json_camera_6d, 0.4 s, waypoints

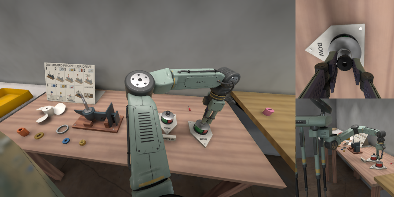R 322 108 591, 0 79 61, 19 -60 78, 27. Base. Camera 560, 0 -79 -61
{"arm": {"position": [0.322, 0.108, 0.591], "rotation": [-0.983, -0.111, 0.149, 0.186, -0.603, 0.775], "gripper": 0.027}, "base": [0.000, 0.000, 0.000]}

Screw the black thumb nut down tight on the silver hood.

{"arm": {"position": [0.322, 0.121, 0.601], "rotation": [-0.995, -0.057, 0.080, 0.098, -0.611, 0.785], "gripper": 0.022}, "base": [0.000, 0.000, 0.000]}
